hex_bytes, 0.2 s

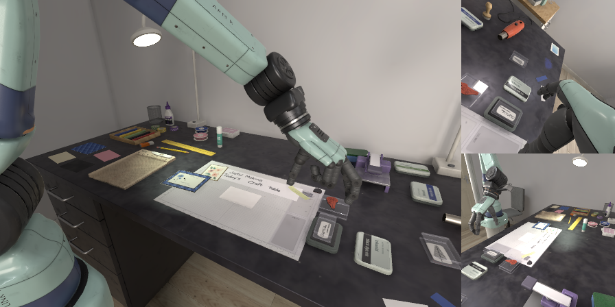R 175 259 393, 0 100 0, 85 0 -52, 96, tips 15 -10 123, 24 104 125, 6 104 125, -10 40 66, -21 39 60. Camera 404, -1 41 91, 100 2 0

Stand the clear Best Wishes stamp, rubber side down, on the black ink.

done
